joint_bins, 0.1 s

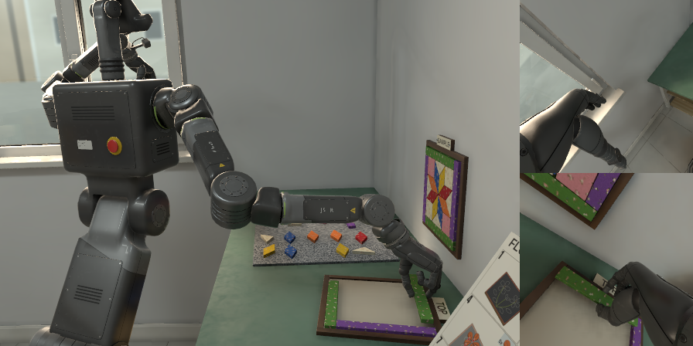R joints -48 36 67 74 43 -50 23, -17 -803 36, -1 0 -100, 19 -98 0, 11, tips 15 28 124, 16 64 125, 6 44 71, -10 40 63, -21 40 57. L joints 103 50 -57 119 83 -109 64, 386 199 479, 0 0 -100, -100 0 0, 96, tips 15 12 123, 21 -106 124, 4 -106 125, -13 -107 122, -28 -104 102. Torso joints 366. Base. Camera -929 -822 527, 89 39 -23, 39 -92 -4

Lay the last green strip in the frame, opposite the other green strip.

128 128 128 127 128 128 128 21 128 128 128 128 128 128 128 128 128 128 128 128 128 128 128 128 128 128 128 128 128 128 255 128 128 128 128 128 128 128 128 128 128 128 128 128 128 128 128 128 128 128
